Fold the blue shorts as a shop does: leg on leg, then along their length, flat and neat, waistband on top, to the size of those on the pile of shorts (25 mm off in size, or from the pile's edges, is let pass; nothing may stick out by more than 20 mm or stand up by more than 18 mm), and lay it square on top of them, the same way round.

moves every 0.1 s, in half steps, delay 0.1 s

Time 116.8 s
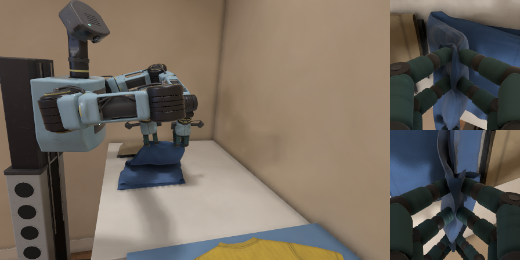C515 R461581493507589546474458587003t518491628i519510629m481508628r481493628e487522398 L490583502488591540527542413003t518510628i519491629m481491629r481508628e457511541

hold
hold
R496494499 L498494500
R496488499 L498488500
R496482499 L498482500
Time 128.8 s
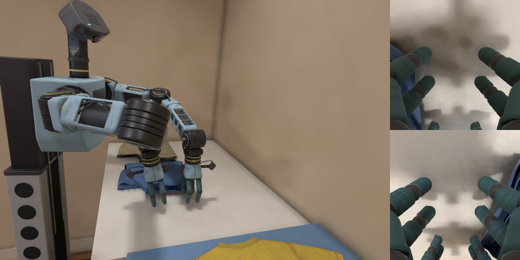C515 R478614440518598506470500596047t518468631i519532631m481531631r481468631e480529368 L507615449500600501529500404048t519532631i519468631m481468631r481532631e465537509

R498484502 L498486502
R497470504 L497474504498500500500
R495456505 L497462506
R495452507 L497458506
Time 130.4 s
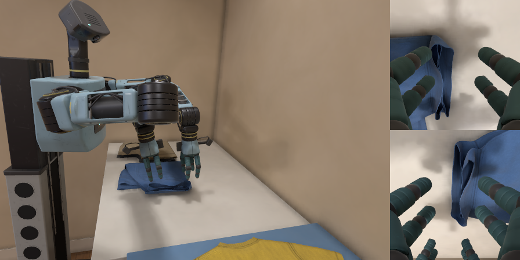C515 R471597455522597506471501596047t518468631i519532631m481531631r481468631e484520383 L505597462509600502529499404048t519532631i519468631m481468631r481532631e464523525

R477496549502500498500 L489494547
R480498544 L490496541503500494500
R484500530500500498500 L492498527
hold
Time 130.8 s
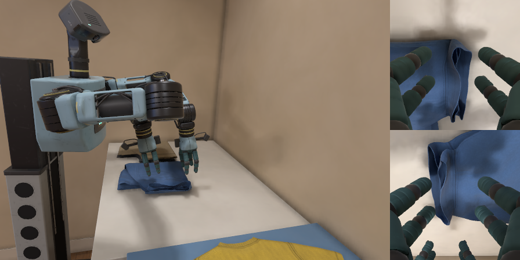C515 R468597464523597506471501596047t518468631i519532631m481531631r481469631e486521394 L504595470513599503529499404048t519532631i519468631m481468631r481532631e462520532

hold
hold
hold
hold
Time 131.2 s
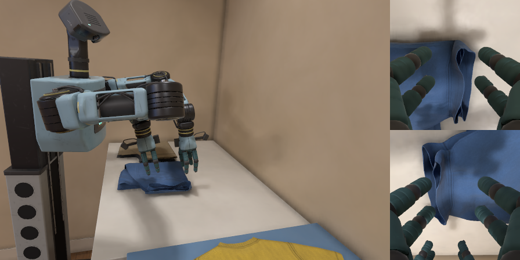C515 R467597465523597507471501596047t518468631i519532631m481531631r481469631e487521396 L503596471514599504529500404048t519532631i519468631m481468631r481532631e462519534

R499502504t500512500i500488500m500488500r500512500 L495502505500500502500t500488500i500512500m500512500r500488500
R499508508500500502500 L492506511497500504500
R501512510499500504500t500513500i500488500m500488500r500512500 L491512517497500506500t500487500i500512500m500512500r500488500
R500514512i500489500m500489500r500511500 L489514521497500508500t500494500i500509500m500509500r500491500
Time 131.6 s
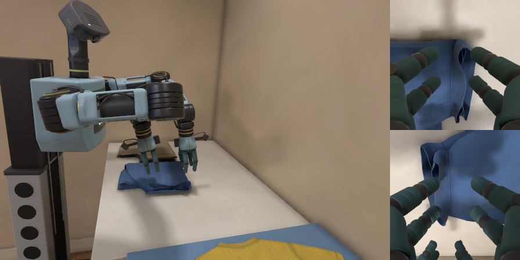C515 R467598465523597507471500596028t518478632i519523631m481523631r481477631e487521397 L503596472512599503529499404029t519522631i519477631m481477631r481523631e462519534

R500516512499500504500t500506500i500494500m500495500r500506500 L489516521499500510500t500493498i500510497m500509497r500490497
R500518512t500505500i500495500m500495500r500506500 L487518520499500510500t500495500i500504500m500504500r500495500
R500520512499500504500t500505498i500495498m500495498r500505498 L489520519497500510500t500494498i500507498m500507498r500492498
R499520510499500504500t500510496i500486495m500486495r500514495 L490522517497500510500t500488495i500518493m500518493r500482492
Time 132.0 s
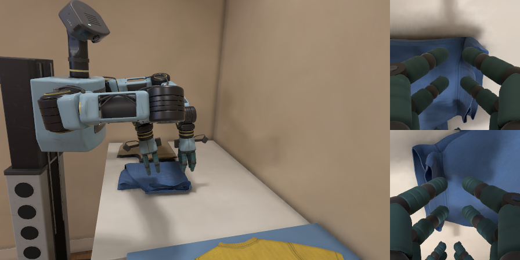C515 R468601468521598506471500596013t518486632i519515631m481515631r481485631e487523398 L501599475507600502529500404013t519514631i519485630m481485630r481514630e461521537

R499522506499500504500t500501500i500499500m500499500r500501500 L490522513497500510500t500497499i500503499m500503499r500497499
R499524504t500498501r500498501 L493524509499500510500t500493497i500511495m500510495r500489495
R500524502 L493526503t500506503i500492503m500494503r500507503
R500524500 L496528501499500504500i500493503m500494503r500507503
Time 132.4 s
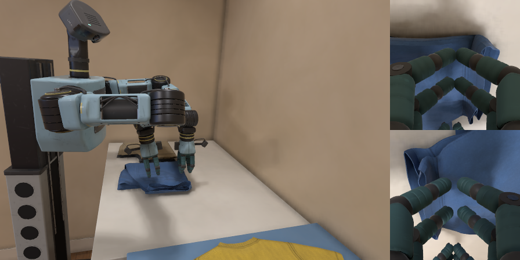C515 R468605469518598506471500596007t518488631i519511630m481511630r481489630e487526400 L500604478501600500529500404000t519508628i519494627m481493628r481506628e461524539

R498524500 L496528499
R498524500 L496528499t500502501
R498522500 L496528501
R498522500 L498528502
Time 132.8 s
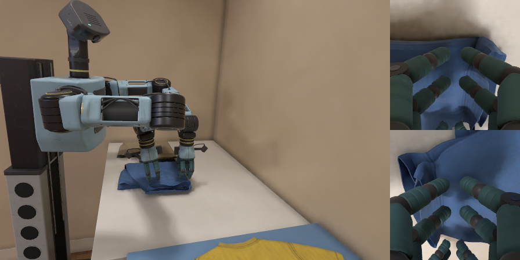C515 R468609469518598506471500596010t518487631i519513631m481513631r481487631e488528401 L499609478499600500529500404010t519513631i519487630m481487631r481513631e462527539

R498522500 L498526500
R498520500 L496526499
R498518500 L496522499
R498516500 L498520500
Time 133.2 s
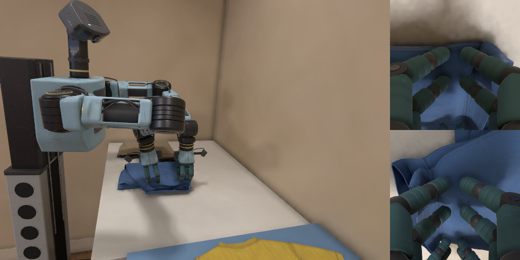C515 R468613469519598506471500596010t518487631i519513631m481513631r481487631e488531402 L499614478499600500529500404010t519513631i519487631m481487631r481513631e462530538

L498514500
hold
hold
hold
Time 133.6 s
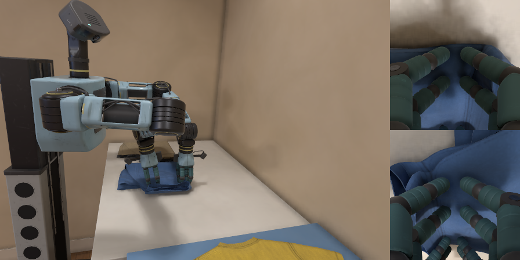C515 R468615469518598506471500596010t518487631i519513631m481513631r481487631e488532402 L499616478499600500529500404011t519513631i519487631m481487631r481513631e462531538

Li500500501m500500501
R500500500
R500502500i500501500
R500504500 L498502500
Lm500499500
R498504500
hold
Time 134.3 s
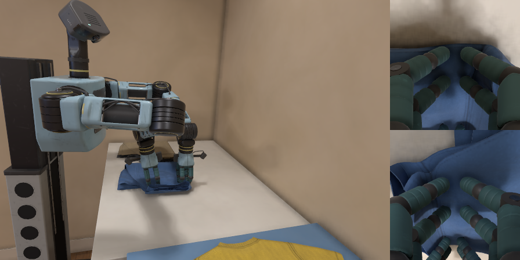C515 R468615469518598506471500596010t518487631i519513631m481513631r481487631e488532402 L499616478500600500529500404010t519513631i519487631m481487631r481513631e462532538

L498502500
R500502498i500501501
Rt500498500i500504501m500502500r500497500 L498502498t500502500i500497500m500496501r500502500
R501502496i500505501 L501502496
R501502494t500496500i500507501m500504500r500495500 L501502494t500504500i500494500m500493501r500504500
R501502494500500500500i500507501 L501502494m500493500
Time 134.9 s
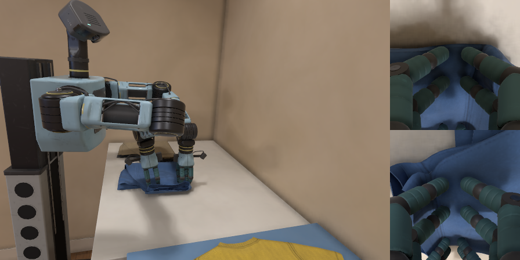C515 R468616469518598506471500596012t518486631i519514631m481514631r481486631e488532402 L499616478500600500529500404013t519515631i519485631m481486631r481514631e462532537

R501502494t500494500i500509501m500505500r500495500 L499502494t500504500i500493499m500491500r500505500
R501504494t501495500i500509501r500497500 L499504494t500503500i500494499m500492500
R501502494t501492500i500511501m500505500r500496500 L501502494t500505500i500492500m500490501r500506501
R501502494i500511501 L501502496i500493500m500491501r500506501
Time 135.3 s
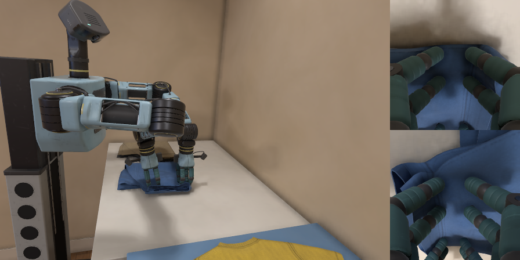C515 R469616468518598506471499596021t518481631i519518631m481519631r481481631e488532401 L499616476499600500529500404023t519519631i519480631m481480630r481518631e463532536

R501502494t500492501i500513501m500505500r500496500 L501502496t500504500i500492500m500490501r500508501
R501502494 L501502496t500503500m500491501r500508500
R501504494t500492501i500513501m500505500r500495500 L501502494t500504500i500493500m500489501r500510500
R501504494i500512501m500503500 Lt500505500m500490501r500509500
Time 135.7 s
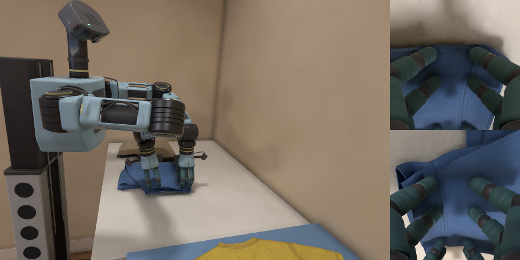C515 R469616467518598506471499596034t519474631i519524630m481523631r481477631e488532399 L500616475499600500529500404034t519523631i519473630m481475630r481523631e463532535

R501502494t500492500i500514501m500504500r500495500 L499504496t500507500i500494500m500488501r500510500
R501502494i500514501m500503500 L499504496t500507500i500495501r500508500
R501504494t499491499i500516500m500505500r500495500 L499502494t500508500i500494501m500488501r500508500
R501504494t499493500 L501502496r500506500
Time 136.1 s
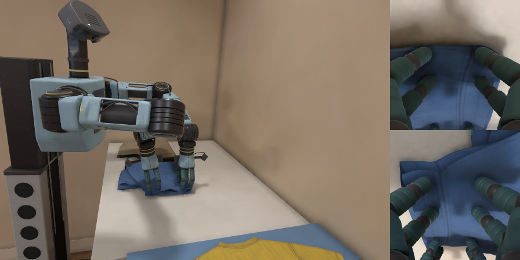C515 R469616466518598506471499596044t519469631i519529630m481527631r481473631e488532398 L500617474499600500529500404045t519529631i519468630m481470631r481532631e463532534

R499502494t499493500i500515500m500505500r500495500 L501504496t500507500i500495500m500488500r500504500
R499502496 L501504496r500499500
R501502496t500495500i500512500m500504500r500495500 L501504496t500503500i500496499m500489499r500499500
R501504496i500509500m500503500 L499502496t500499500i500499500m500496500r500498500
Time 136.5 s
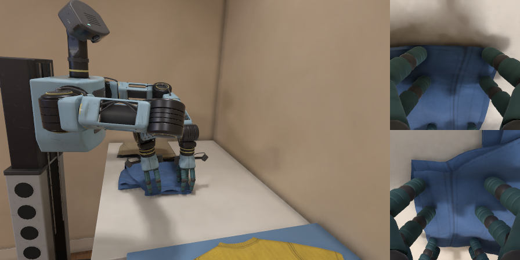C515 R470616464518598506471499596062t518461631i519539630m481532631r481468631e488532397 L500617473499600500529500404058t519536631i519462631m481462631r481537631e463533533

R501502496t501503500i500496501m500494500r500506500 L499502496t500493500i500510500m500510500r500492500
Rt501512499i500481499m500483497r500517497 Lt500487499i500521498m500522498r500482498
R498502500t500521497i500467495m500471492r500529492 L498504500t500483496i500528494m500530494r500475494
R498504500t500523495i500463491m500469489r500531489 Lt500487497i500519496m500521496r500482496
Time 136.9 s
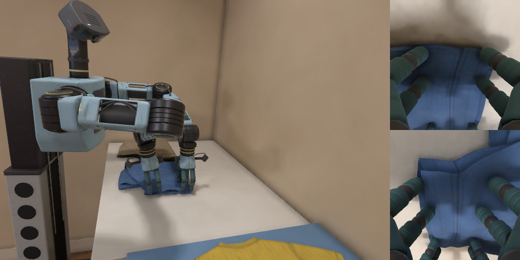C515 R470616464518598506471499596061t519463631i519540631m481529631r481471631e488532396 L501617472499600500529500404047t519531631i519468631m481467631r481530631e464533533

Rt500515497i500476494m500482494r500518494 Lt500492499i500510498m500511498r500491498
Rt500507500i500490498m500494500r500506500 Li500501501m500501501r500499501
Rt500502502i500500502m500499503r500501503 L498500500t500499501i500498502m500498502r500502502
R498502500t500500502i500503503m500501503r500499503 Lt500500501i500497502m500497502r500503502
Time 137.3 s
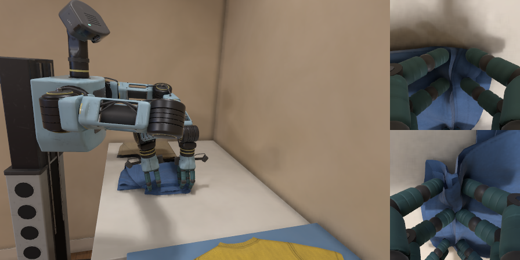C515 R470617464518598506471500596015t519482628i519513626m481508626r481492625e488532397 L501617473499600500529500404016t519518629i519486627m481486627r481514628e464533533

Rr500498502 L498502500t500500501i500497502m500497502r500503502
Ri500502502m500502502r500498502 Li500497502m500497502r500503502
Ri500502501r500498502 Lt500501501
Rt500499501i500502501m500502502r500498502 L498502500i500498501r500503501
Rr500498501 Lt500500501m500498501r500503501
Ri500502501m500501501
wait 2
Rm500501500
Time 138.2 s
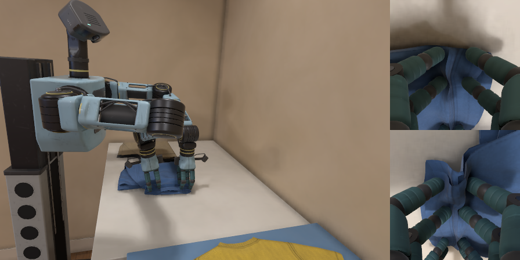C515 R470616464518598506471500596020t518482630i519518630m481513631r481488630e488532397 L501617472499600500529500404021t519519631i519482630m481483630r481516629e464533533

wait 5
R500498500 L498498500
R500492498r500499501 L498490500
R500484498 L498484500
R498478500 L498478500
R498474500 L498474500
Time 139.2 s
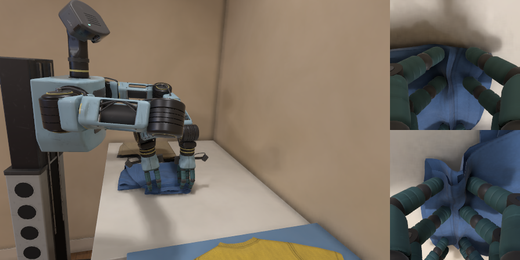C515 R470615464518598506471500596022t518481630i519519631m481513631r481487631e488531396 L501616472499600500529500404021t519519631i519481631m481482630r481517630e463533533

R498472500 L498472500
R498472500 L498472502
R498474500t500490501i500510501m500516501r500484500 L498474500t500512500i500489501m500488501r500512501
R498478500t500484501i500516501m500522501r500478500 L498476500t500517500i500483501m500483501r500517501
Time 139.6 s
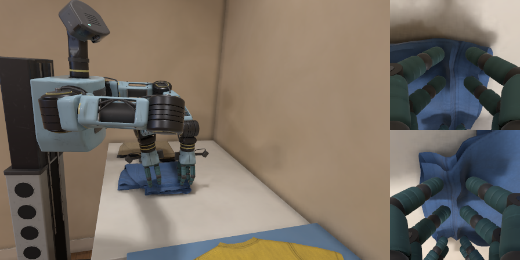C515 R470610464518598506471500596022t518481630i519519631m481513631r481487631e487529395 L501611472500600500529500404021t519519631i519481631m481482630r481518630e463530534

R498480502i500515500m500520500 L500480500i500485500
L500486502
hold
hold
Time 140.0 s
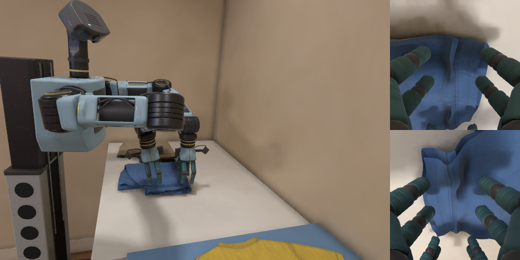C515 R470607464518598506471500596052t518466632i519533631m481533631r481467631e487527394 L501608472500600500529500404052t519535631i519466631m481466631r481533631e463528534

L498500500
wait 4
L498500498
hold
hold
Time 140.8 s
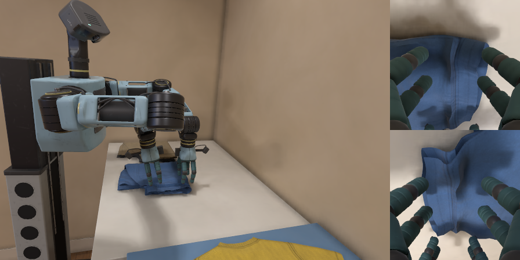C515 R470607464518598506471500596054t518465631i519535631m481535631r481465631e487527394 L501608472500600500529500404054t519535631i519465631m481465631r481535631e463528534

hold
R499502504 L495502503
R499506508502500502500 L495506507502500500500
R499510510 L494510511
R498514512 L494512513504500501500
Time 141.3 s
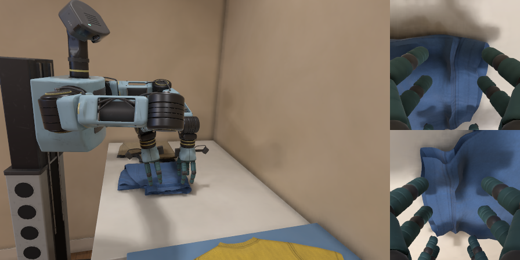C515 R470607464518598506471499596054t518465631i519535631m481535631r481465631e487528395 L500608473499600500529500404054t519535631i519465631m481465631r481535631e463529534

R498516512504498503500 L492516513
R498518512 L492518511504500501500
R499518510504500503500 L495518509504500501500
R497518506 L495518507
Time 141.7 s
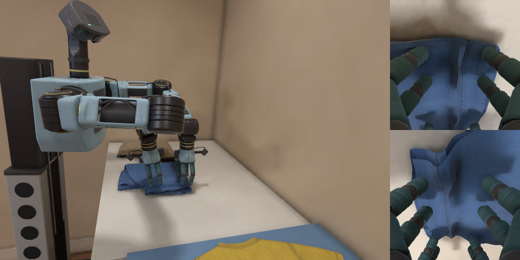C515 R470610467516598508470497595054t518465631i519535631m481535631r481465631e488530396 L500611475499600502529502404054t519535631i519465631m481465631r481535631e463530535

R497518506 L495518505
R497518504 L497518504
R497518504 L498516502
R498514502 L498514502
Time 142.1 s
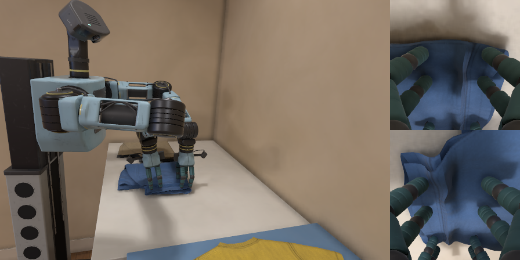C515 R470614468516598508471497596054t518465631i519535631m481535631r481465631e488532397 L499615476499600503529504404054t519535631i519465631m481465631r481535631e463531535

R498510500 L498510502
hold
hold
Rt500499499
